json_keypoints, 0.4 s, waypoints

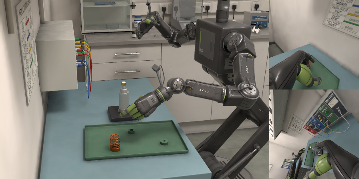R 354 -201 1145, -1 100 -6, 96 -1 -27, 96, tips 15 -12 123, 21 106 124, 4 106 125, -13 107 122, -28 104 102. L 646 385 941, 62 -54 -57, -67 -75 -1, 37, tips 15 -11 124, 15 -82 126, 6 -44 74, -10 -40 66, -22 -39 59. Base. Camera 987 1615 1519, -27 -89 -36, -96 29 0
{"right": {"points": [355.5, -321.2, 1152.6, 298.3, -201.1, 1161.1, 409.9, -201.8, 1129.2], "thumb": [14.9, -12.0, 123.1], "index": [21.1, 105.6, 124.2], "middle": [3.9, 106.3, 125.3], "ring": [-12.6, 106.7, 121.6], "little": [-28.2, 104.4, 102.2]}, "left": {"points": [572.3, 450.0, 1009.6, 627.2, 364.0, 940.3, 665.1, 406.4, 941.0], "thumb": [15.0, -11.1, 124.5], "index": [14.8, -82.1, 125.6], "middle": [6.1, -43.8, 74.4], "ring": [-10.1, -40.5, 65.8], "little": [-21.7, -38.9, 59.2]}, "base": [0.0, 0.0, 0.000]}

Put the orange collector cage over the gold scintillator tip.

{"right": {"points": [355.8, -320.8, 1152.6, 298.6, -200.7, 1161.1, 410.2, -201.4, 1129.3]}, "left": {"points": [603.4, 525.1, 959.2, 663.2, 438.1, 895.4, 700.2, 481.8, 896.1], "thumb": [14.9, -11.2, 124.5], "index": [15.4, -83.0, 125.3], "middle": [6.1, -43.8, 74.5], "ring": [-10.1, -40.7, 65.7], "little": [-21.0, -38.6, 58.8]}}
